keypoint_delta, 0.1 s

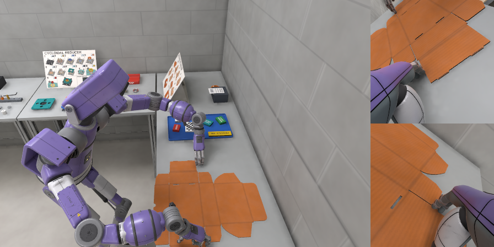R 38 1072 533, -11 99 -1, 99 11 4, 96, tips 15 -12 123, 24 106 124, 6 107 126, -10 40 66. L 71 1078 1071, 0 98 22, -5 -22 98, 96, tips 15 36 106, 21 -129 107, 4 -131 108, -13 -131 105. Base. Camera 1093, 0 62 78, 100 0 0

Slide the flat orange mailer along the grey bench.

R493502513498499498498501501t500500500i500500500m501498501r500500500 L486502512497499502499501503t499500500i500500500m501503502r500501500 B500500500
